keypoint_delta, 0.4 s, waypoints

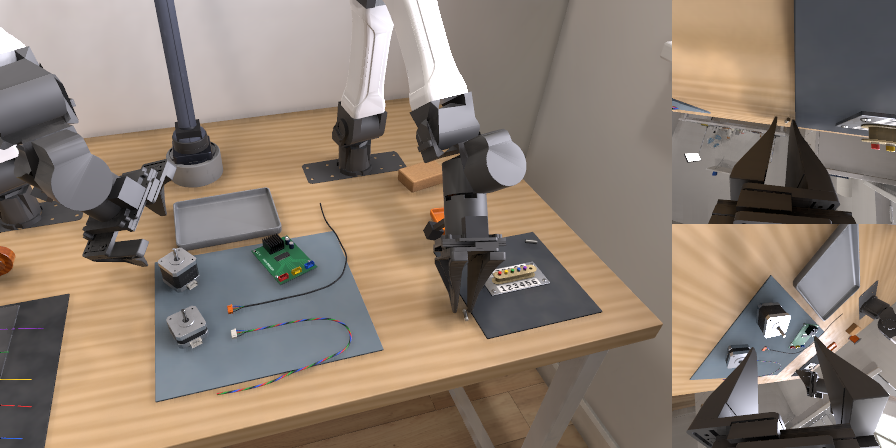R -256 465 537, 53 81 27, 19 -42 89, 75. L 177 549 489, 2 68 -73, 100 0 3, 18. Camera 1362, 0 64 77, 100 0 0

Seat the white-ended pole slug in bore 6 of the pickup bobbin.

R500500500 L500500499482499499519499500
